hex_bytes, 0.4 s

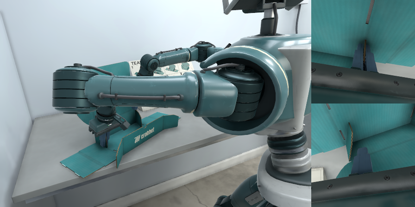R -114 315 883, -39 92 5, -59 -21 -78, 0. L -228 399 722, -25 94 22, -66 0 -75, 3. Base. Camera 421, -2 33 94, 100 7 0

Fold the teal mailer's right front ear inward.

B977425B77CE943824FF4800800800800800800FFF800800800
